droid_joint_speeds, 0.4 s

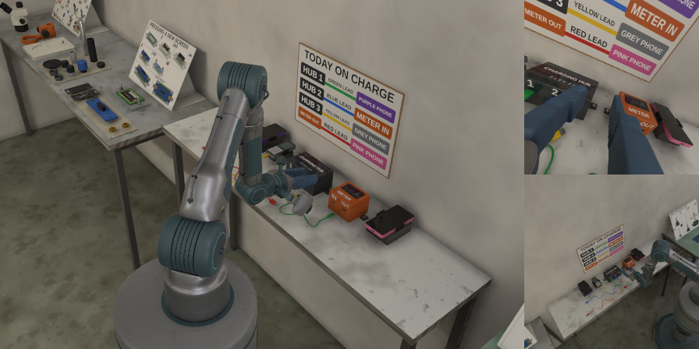R joints -50 51 124 -142 71 -10, 526 373 968, 94 22 -27, 26 -96 12, 40. Torso joints 255. Base. Camera -171 -862 2024, 31 74 -59, 92 -38 1

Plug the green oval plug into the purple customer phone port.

[0.42, 0.04, 0.08, -0.43, -0.08, 0.05, 0.55, 0.000, 0.000, 0.000, 0.000]
